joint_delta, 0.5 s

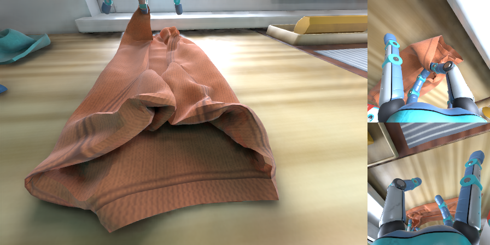R joints 86 74 -52 122 106 -101 -49, 397 -257 136, -1 0 -100, -49 87 1, 43, tips 0 -28 123, 90 0 114, 0 28 123, -96 0 108. L joints 111 24 -91 63 -70 83 59, 546 21 68, -2 1 -100, 100 -1 -2, 0, tips 0 8 120, 80 0 120, 0 -4 118, -75 0 122. Torso joints 248. Base. Head -8 45. Camera 161 -11 96, 70 -10 -71, -14 -99 0

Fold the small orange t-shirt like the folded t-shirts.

Rt500500500i503500497m500500500r500500500 L540560517647513499595500t500476481i504500497m500530471r500500500 B500500500 E499500
